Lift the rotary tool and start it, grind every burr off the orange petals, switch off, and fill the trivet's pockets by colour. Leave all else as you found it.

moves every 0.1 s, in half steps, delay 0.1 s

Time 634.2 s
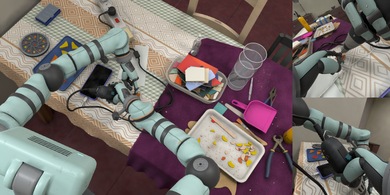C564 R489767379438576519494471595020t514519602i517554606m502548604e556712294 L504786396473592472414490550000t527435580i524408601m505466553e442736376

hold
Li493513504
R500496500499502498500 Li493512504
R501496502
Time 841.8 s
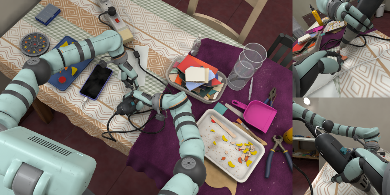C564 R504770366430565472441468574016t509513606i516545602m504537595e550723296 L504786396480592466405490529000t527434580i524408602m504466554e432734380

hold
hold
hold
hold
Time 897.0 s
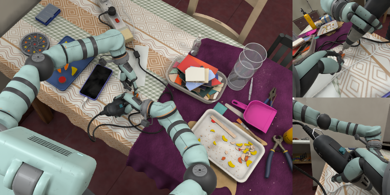C564 R494771365424563482455469584015t509513606i516545602m504536594e557722291 L503786395476592469409490541000t528435579i524408602m504466553e435728381

hold
hold
Li493511503
hold
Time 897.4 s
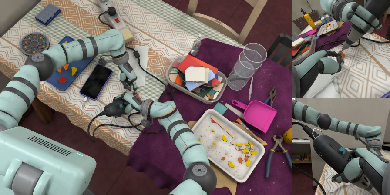C564 R494771365424563482455469583015t509513606i516545602m504536594e557722291 L503786395476592469409490541000t528435579i524408602m504466553e435728381

hold
hold
R500496500499498498500
hold
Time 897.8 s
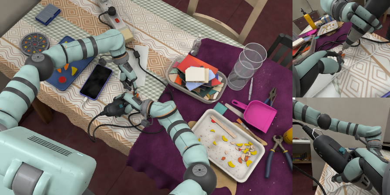C564 R494771365424563482455469583015t509513606i516545602m504536594e557722291 L503786395476592469409490541000t528435579i524408602m504466553e435728381

R503496500
hold
hold
hold
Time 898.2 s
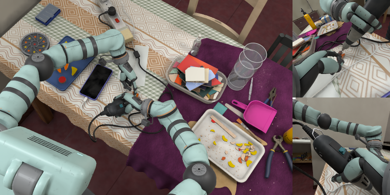C564 R495771365425563482454469583015t509513606i516545602m504536594e556721292 L503786395476592469409490541000t528435579i524408602m504466553e435728381

R502496499500498500500
hold
hold
Li493510502
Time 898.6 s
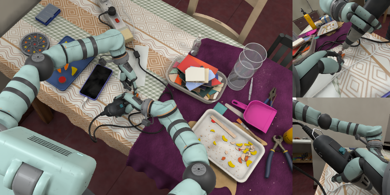C564 R495771365425563481453469583015t509513606i516545602m504536594e556722292 L503786395476592469409490541000t528435579i524408602m504466553e435728381

hold
hold
hold
Li493511503
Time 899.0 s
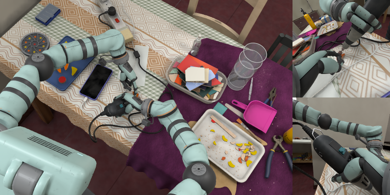C564 R495771365425563481453469583015t509513606i516545602m504536594e556722292 L503786395476592469409490541000t528435579i524408602m504466553e435728381

hold
R500498500 Li493512503
hold
hold
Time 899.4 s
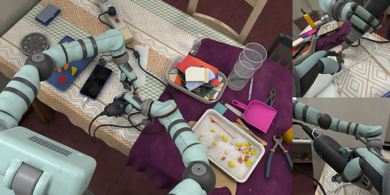C564 R495771365425563481453469583015t509513606i516545602m504536594e556722292 L503786395476592469409490541000t528435579i524408602m504466553e435728381

hold
R503496500500498500500 Li493511504
hold
R500496500 Li493512504
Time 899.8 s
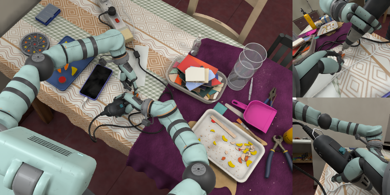C564 R495771365425563481453469583015t509513606i516545602m504536594e556722292 L503786395476592469409490541000t528435579i524408602m504466553e435728381

Li493511503
hold
Li493510503
hold
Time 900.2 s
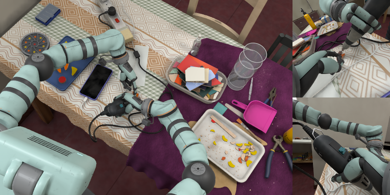C564 R495771365425563480453469583015t509513606i516545602m504536594e556722292 L503786395476592469409490541000t528435579i524408602m504466553e435728381

hold
hold
Li493511502
hold
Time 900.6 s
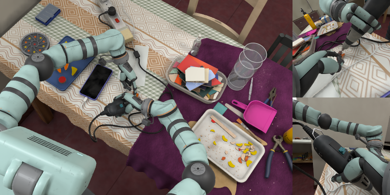C564 R495771365425563481453469583015t509513606i516545602m504536594e556722292 L503786395476592469409490541000t528435579i524408602m504466553e435728381

Li493510502
hold
Li493511503
hold
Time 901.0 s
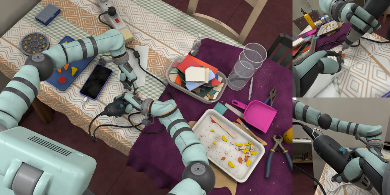C564 R495771365425563481453469583015t509513606i516545602m504536594e556722292 L503786395476592469409490541000t528435579i524408602m504466553e435728381

hold
hold
R501496502
hold
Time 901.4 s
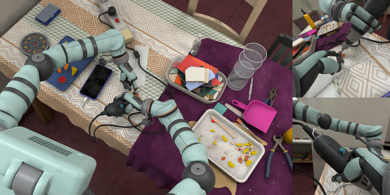C564 R495771365425563481453469583015t509513606i516545602m504536594e556722292 L503786395476592469409490541000t528435579i524408602m504466553e435728381

hold
hold
Li493512504
hold
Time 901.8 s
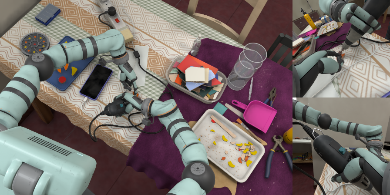C564 R495771366425563481453469583015t509513606i516545602m504536594e556722292 L503786395476592469409490541000t528435579i524408602m504466553e435728381

Li493511504
hold
Li493510503
Li493512503
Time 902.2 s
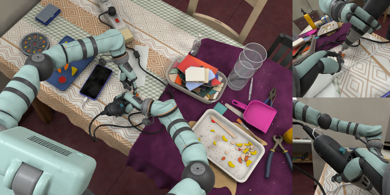C564 R495771366425563481453469583015t509513606i516545602m504536594e556722292 L503786395476592469409490541000t528435579i524408603m504466553e435728381

hold
hold
Li493511502
hold
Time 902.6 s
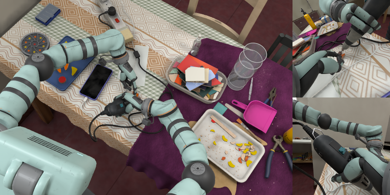C564 R495771366425563481453469583015t509513606i516545602m504536594e556722292 L503786395476592469409490541000t528435579i524408603m504466553e435728381

Li493510502
hold
hold
hold
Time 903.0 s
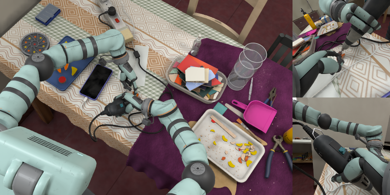C564 R495771366425563481453469583015t509513606i516545602m504536594e556722292 L503786395476592469409490541000t528435579i524408602m504466553e435728381

hold
hold
hold
hold
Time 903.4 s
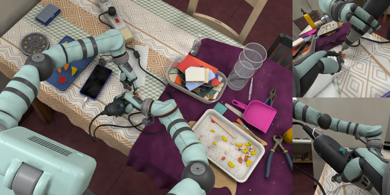C564 R495771366425563481453469583015t509513606i516545602m504536594e556722292 L503786395476592469409490541000t528435579i524408602m504466553e435728381

hold
hold
hold
Li493511503
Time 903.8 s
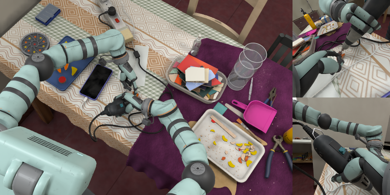C564 R495771366425563481453469583015t509513606i516545602m504536594e556722292 L503786395476592469409490541000t528435579i524408602m504466553e435728381

hold
R501496502
hold
hold
